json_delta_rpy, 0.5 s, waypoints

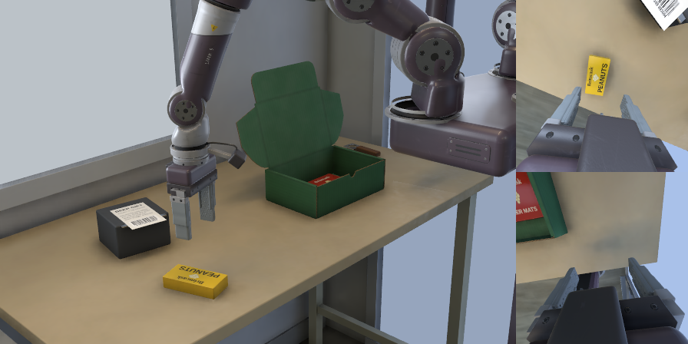R 296 -238 928, 2 0 -100, 0 -100 0, 94. L 347 477 906, 0 -1 -100, 31 -95 1, 74. Base. Camera -543 1196 1426, 67 -66 -35, -71 -70 -3

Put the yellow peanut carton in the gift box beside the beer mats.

{"right": {"position": {"x": 0.4, "y": -0.2, "z": -0.4}}, "left": {"position": {"x": -2.8, "y": 15.1, "z": -80.4}, "rotation": {"roll": 0.5, "pitch": 0.2, "yaw": 0.4}}, "base": {"forward": 0.0, "left": -0.1, "turn_left": 0.0}}
